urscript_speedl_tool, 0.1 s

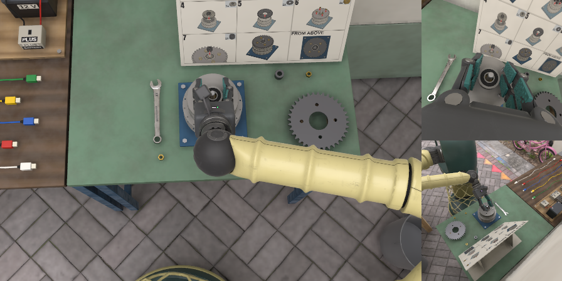R 3 967 374, -3 64 77, 100 0 4, 46. Camera 1115, 0 97 26, 100 0 0

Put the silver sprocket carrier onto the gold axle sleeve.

speedl(in_tool([-0.026, -0.003, 0.026, 0.00, 0.00, 0.00]), a=5)
rq_move(172)
